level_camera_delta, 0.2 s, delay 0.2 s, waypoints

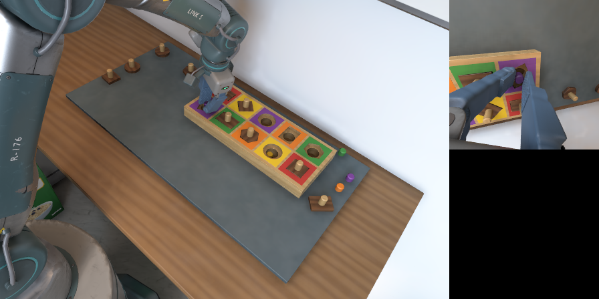R 3 599 642, -10 98 17, -48 -20 86, 17. Base. Camera 659, 7 78 63, 100 -9 0

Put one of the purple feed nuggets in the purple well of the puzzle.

R500500500500500501503 B500500500
